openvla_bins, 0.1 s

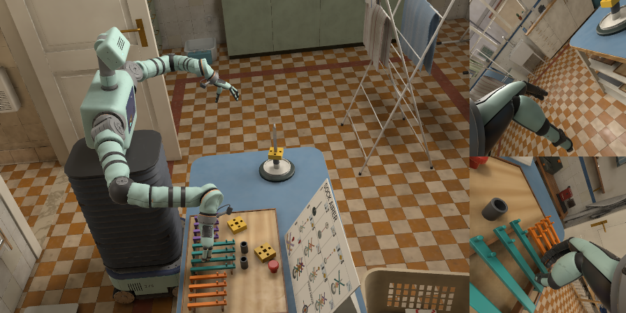R -100 333 1525, -18 77 61, 3 62 -78, 20, tips 13 23 104, 20 56 105, 6 55 105. L -39 -274 2165, 10 78 61, -99 10 4, 81, tips 13 10 103, 18 -89 104, 3 -90 105. Base. Camera 1256, -10 -78 -61

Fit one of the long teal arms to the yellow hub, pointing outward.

125 134 126 128 128 128 63 128 128 128 128 128 128 128 128 128 128 128 128 128 128 128 255 128 128 128 128 128 128 128 128 128 128 128 128
